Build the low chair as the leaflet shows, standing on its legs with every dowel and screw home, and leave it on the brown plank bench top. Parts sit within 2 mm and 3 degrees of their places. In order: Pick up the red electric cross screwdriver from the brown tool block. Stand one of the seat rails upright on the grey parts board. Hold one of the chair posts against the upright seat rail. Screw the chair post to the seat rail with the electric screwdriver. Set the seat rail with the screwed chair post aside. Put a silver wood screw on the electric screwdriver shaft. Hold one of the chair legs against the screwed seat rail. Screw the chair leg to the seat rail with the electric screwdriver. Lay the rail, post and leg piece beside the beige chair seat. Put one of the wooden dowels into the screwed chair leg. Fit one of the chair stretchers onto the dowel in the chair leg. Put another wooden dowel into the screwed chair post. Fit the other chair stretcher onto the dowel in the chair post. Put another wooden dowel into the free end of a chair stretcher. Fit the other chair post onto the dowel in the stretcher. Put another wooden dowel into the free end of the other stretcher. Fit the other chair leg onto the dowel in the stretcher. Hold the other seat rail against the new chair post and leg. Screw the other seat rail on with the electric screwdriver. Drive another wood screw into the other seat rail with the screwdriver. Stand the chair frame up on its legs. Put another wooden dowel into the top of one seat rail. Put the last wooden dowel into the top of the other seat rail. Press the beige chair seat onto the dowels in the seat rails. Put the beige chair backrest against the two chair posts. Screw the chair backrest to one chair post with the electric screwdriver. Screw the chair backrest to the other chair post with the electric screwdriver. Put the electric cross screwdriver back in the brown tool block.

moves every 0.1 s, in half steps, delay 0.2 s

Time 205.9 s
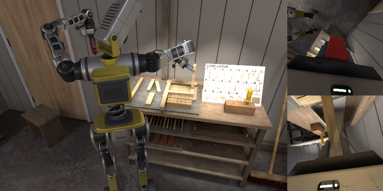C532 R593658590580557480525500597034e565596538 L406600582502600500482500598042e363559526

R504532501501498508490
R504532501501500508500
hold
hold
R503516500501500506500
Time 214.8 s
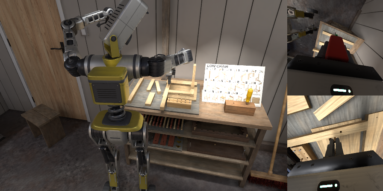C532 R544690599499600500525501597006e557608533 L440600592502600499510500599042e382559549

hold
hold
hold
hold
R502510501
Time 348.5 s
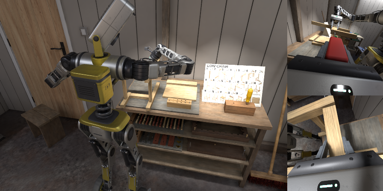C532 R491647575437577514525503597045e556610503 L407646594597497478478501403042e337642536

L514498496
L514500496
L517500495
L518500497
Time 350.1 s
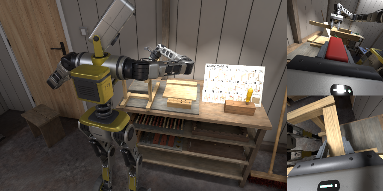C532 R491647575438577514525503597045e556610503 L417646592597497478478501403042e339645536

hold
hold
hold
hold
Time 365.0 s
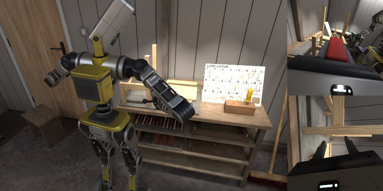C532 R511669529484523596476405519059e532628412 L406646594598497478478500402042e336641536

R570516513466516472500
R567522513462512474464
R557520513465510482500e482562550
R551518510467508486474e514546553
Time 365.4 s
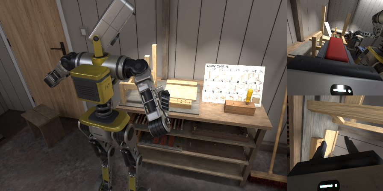C532 R526672532502547588460419544047e510646413 L406646594598497478478500402042e336641536

R554520513463504485500e546538561
R563528518455502486500e582528580
R576536523442502489500e615512606
R582538526434500493500e640478622
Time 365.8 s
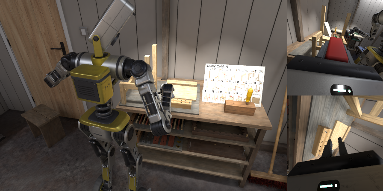C532 R538677535511569571455440566021e519655427 L406646594598497478478500402042e336641536

R582536523433498500500e627460626
R579534520434496505500e586466629
R573532521441494512500e551476627
R569528523449492515500e531478621
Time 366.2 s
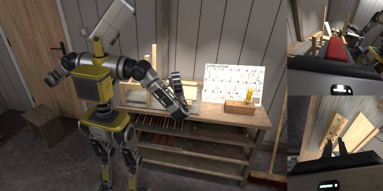C532 R556686541511595529453480586021e545649455 L406646594598497478478500402042e336641536

R556522520463492514500e515482595
R540512514481496510500
R525506505493498505500
hold
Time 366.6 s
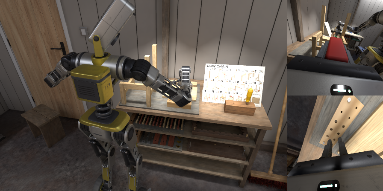C532 R569691545500600501450500586021e549645475 L406646594598497478478500402042e336641536

R502502501
hold
hold
R500502500
R504510501498500499500
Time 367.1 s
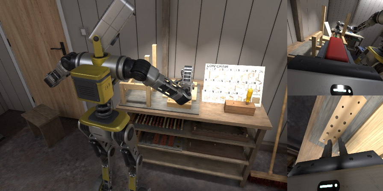C532 R570691545500600500449500586021e549645476 L406646594598497478478500402042e336641536

R507522501
R506526499
R503526500500502500500
R503520500
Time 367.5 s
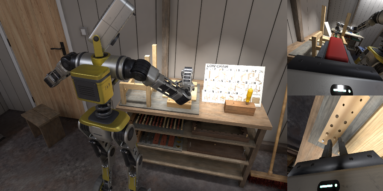C532 R571695545500600500449501586021e549645476 L406646594598497478478500402042e336641536

R502516501
hold
hold
R498500499500500500480
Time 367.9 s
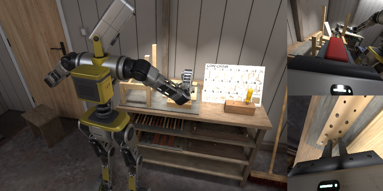C532 R571699545500600499450501587021e548646477 L406646594598497478478500402042e336641536

hold
hold
hold
hold
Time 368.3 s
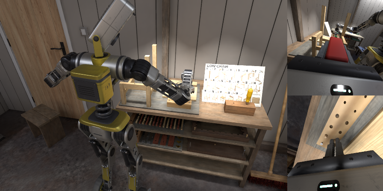C532 R571699545500600499450501587006e548646477 L406646594598497478478500402042e336641536

hold
R500490500 L504498488
R500480500 L508496471
R500468500 L516490446
R503462500 L523488424
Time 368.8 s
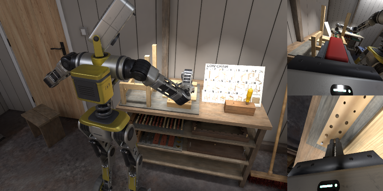C532 R571697545500600499450501587006e549645477 L407646591598497478478500402042e335641534

R503464500 L529488410
R500472500 L530488406
R498486499 L530486403
R500496500 L530486403
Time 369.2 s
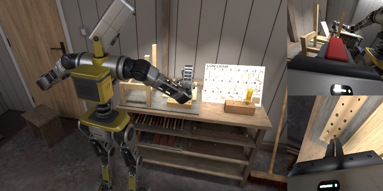C532 R571689545500600499450501586006e551643477 L413644573598497479479500402042e329639519

L530486403
L530486406
L529486410
L526486418e498482439
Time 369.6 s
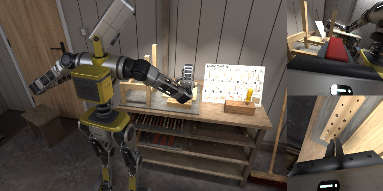C532 R571689545500600499450501587006e551643477 L419641551598497479479500402042e327638503

L519490438
L510494462
L504496483
hold
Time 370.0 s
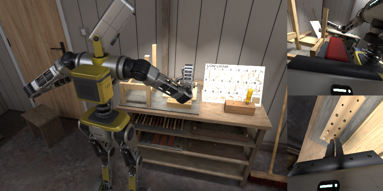C532 R571689545500600499450501587006e551643477 L424639537598497478478500402042e327635492

hold
B500500499
B500500495
B500500487
B500500477
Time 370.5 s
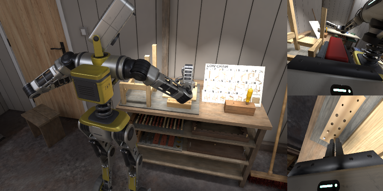C532 R571689545500600499450501587006e551643476 L424639537597497478478500402042e327634492

R501500498 B500500468
B500500459
R501500498 B500500451
R501500498 L503500500 B500500444
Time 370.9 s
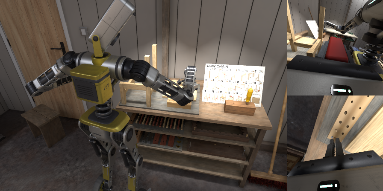C532 R576689534500600499457501590006e550643465 L429639538595497470470500405042e329634503

B500500438
R500500497 L500498500 B500500432
B500500427
B500500424
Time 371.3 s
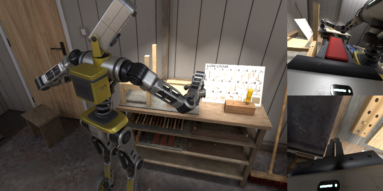C532 R585689507500600499474501597006e546643443 L440639538588497453453500412042e336635523

B500500422
B500500421
B500500421
B500500422
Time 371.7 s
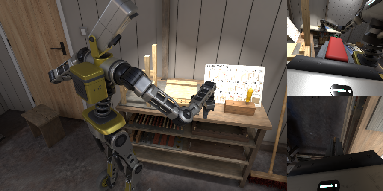C532 R588689471500600499497501600006e535643418 L455639536575497434434500425042e350635545

B500500424
B500500428
B500500433
B500500438
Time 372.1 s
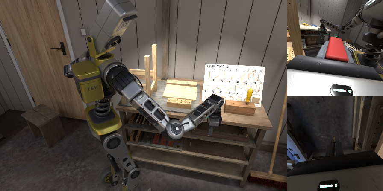C532 R582689435500600500521500598006e519643396 L469639529557497418418500443042e369635564

B500500444
B500500451
R502500501 B500500460
B500500469
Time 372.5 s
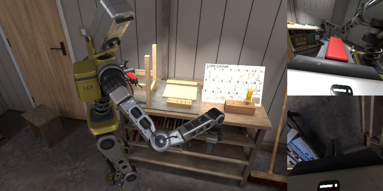C532 R573689409500600500539500592006e504643383 L478639522541497409409500459042e385635574

B500500477
B500500486
R500500503 B498500496
B491500504
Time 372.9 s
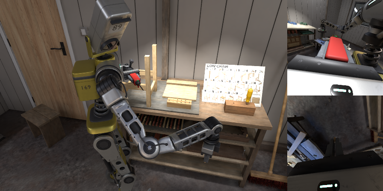C532 R566689397500600500547501588006e497643378 L482639519533497406406500467042e393635578

B478500511
B465499517
B453499521
R500498500 L497498500 B445499524
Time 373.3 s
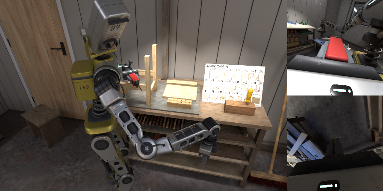C532 R562689399499600499545501589006e492643379 L475639518535497406406500465042e381635575

L497498500 B441499527
B440498528
B442498527
B448499524
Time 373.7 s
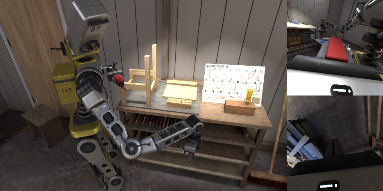C532 R543689404500600499538501592006e474643378 L447639516542497409409500458042e348634564

R500500500 B456499520
B467500515
R501502498 B480500510
B494500505
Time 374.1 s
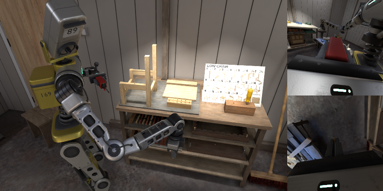C532 R526689407500600499532501595006e461643377 L423639512548497412412501452042e323634554

B509500511
B524500526
B537501543
R502502504 B546502556
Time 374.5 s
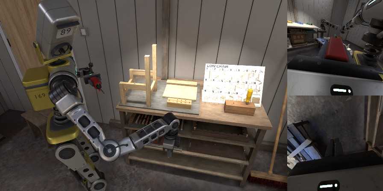C532 R527689411500600500528500596006e467643381 L420639513551497414414501449042e321634552

R502500504 L500500503 B551503563
B552504563
R500500500500498500500 B549503559
B541502549
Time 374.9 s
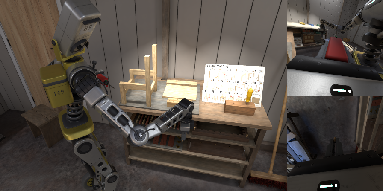C532 R553689447500600499511501599006e500643408 L430639528565497424424500435042e325634549

B528501535
L498498496 B514501518
R498496496501502498500
R498498496 L500498497
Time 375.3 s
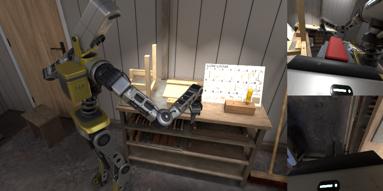C532 R568689477499600499497501600006e518643427 L435639541575497434434500425042e328634548

hold
hold
hold
hold
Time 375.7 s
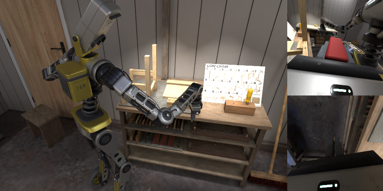C532 R568689476500600499498501600006e517643426 L435639540575497434434500425042e328635548

R497498500
R487494507
R471486513500498500500
R450470521500496500500e502488478
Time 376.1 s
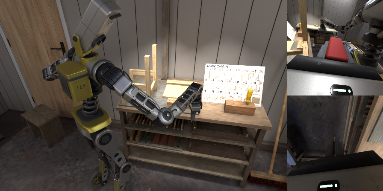C532 R567688477500600499498501600006e517643426 L435639541575497434434500425042e328635548

R430454526500494500500e511470468
R416444527502492501500e517458467
R412440526500490503500e520454472
R410438528500490503500e524452486
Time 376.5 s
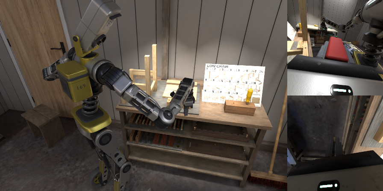C532 R553679482501600500493500600006e519638420 L435639541575497434434500425042e328635548

R410438528500490503500e525454497
R411438530500488503500e527458511
R412436532500488503500e530458527
R414436536500488500500e532458539
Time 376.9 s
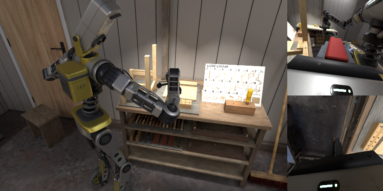C532 R533666489501600500485500599006e524628419 L435639541575497434434500425042e328635548

R414438539500488500500e534458553
R415440544500486503500e533456568
R415440547500486503500e531448579
R417442551502486501500e526440588
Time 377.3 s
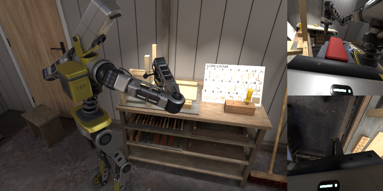C532 R514652497501600500476500597006e531619430 L435639541575497434434500425042e328635548

R419446555502486501500e518432595
R420450561499486502500e509422603
R422456568499486502500e497416608
R427464577502486501500e484418603
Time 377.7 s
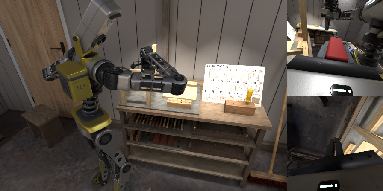C532 R496640509500600499465501594006e535604452 L435639541575497434434500425042e328634548

R432474584502486501500e471446605
R441488591502486501500e462476603
R452506597502486501500
R466530599503488500500
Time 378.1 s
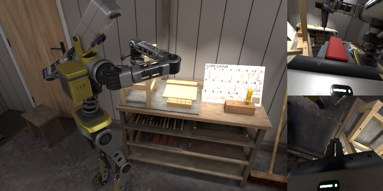C532 R481635527500600499456501590006e529591475 L435639541575497434434500425042e328634548

R480548594503492500500
R491566578
R500576560503496500500
R505564535
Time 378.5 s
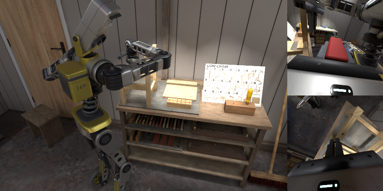C532 R476644547500600499450501587006e520596491 L435639541575497434434500425042e328635548

R505544517
R503522505
hold
hold
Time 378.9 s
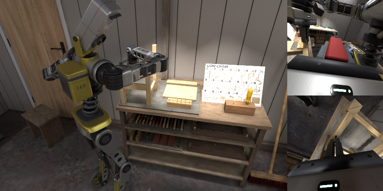C532 R476655552500600500449500586006e519601493 L435639541575497434434500425042e328635548

R500500500
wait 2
R500508503
R499514504499502502500
R499516504
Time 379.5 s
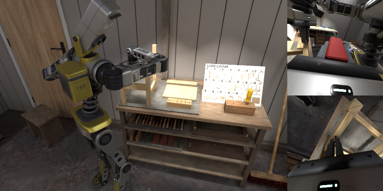C532 R477656552500600500449500586006e519601493 L435639541575497434434500425042e328635548

R500514503
R499514502
R500516500
R500516500
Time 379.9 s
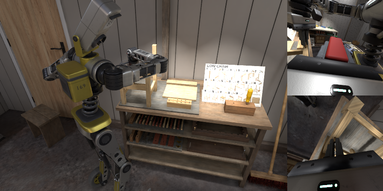C532 R476659553499600500450500586006e518603494 L435639541575497434434500425042e328635548

R498518499
R498522499
R498524499
R498522499
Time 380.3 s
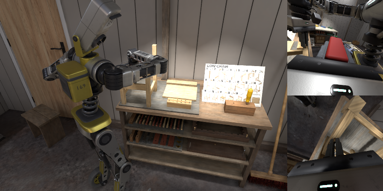C532 R477661553500600500450500587006e518604494 L435639540575497434434500425042e328635548

hold
hold
R498510499
R500500500500500500514
R500498500
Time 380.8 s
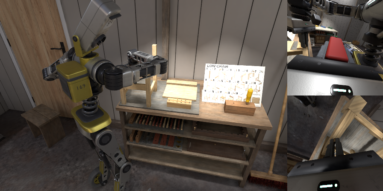C532 R477661553500600500450500587006e518604494 L435639540575497434434500425042e328635548

hold
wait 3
R500498500
R500486500
R501470498
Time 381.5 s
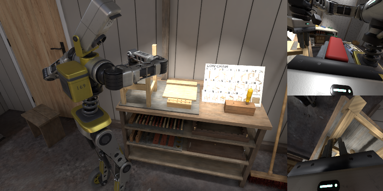C532 R477661553500600500450500587020e518604494 L435639541575497434434500425042e328635548

R498456493
R494450482
R491458454
R489472422500502500500
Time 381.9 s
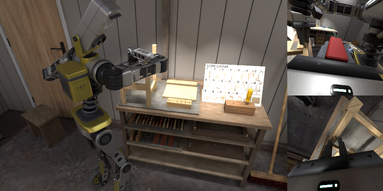C532 R476653552500600500450500587020e519599493 L435639541575497434434500425042e328635548

R498486401500504500500
R509498391500504500500
R524504391499506502500
R537508394497508500500
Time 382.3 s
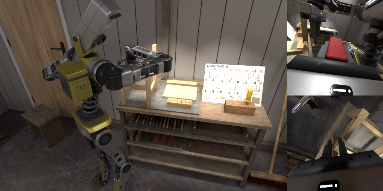C532 R475648534500600501451499587020e527598480 L435639541575497434434500425042e328635548

R549514398497508500500
R558516403497508500500
R569518409500508500500
R575518417500508500500
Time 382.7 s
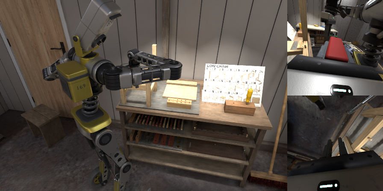C532 R484650511500600500456500590020e535600456 L435639541575497434434500425042e328635548

R582518425497508500500
R588518433497508500500
R595520441498508499500
R598520446498508499500
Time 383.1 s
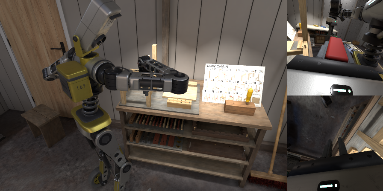C532 R501654494499600500462499592020e533602425 L435639541575497434434500425042e328635548

R602522454500510500500
R604522461500510500500
R606522468498508499500e486492470
R610522476500508497500
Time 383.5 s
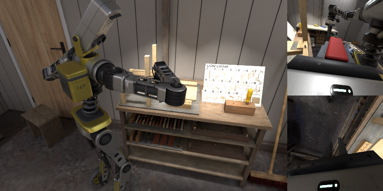C532 R526659481499600500469499595020e526602409 L435639541575497434434500425042e328635548

R611524484500508497500
R608528490500508500500
R608532500501508498500
R605538508500508497500
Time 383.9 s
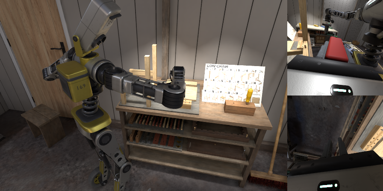C532 R550665477499600500475500597020e526602409 L435639541575497434434500425042e328635548

R598548516498508499500
R590558522500506500500
R572572522501504498500
R549580519
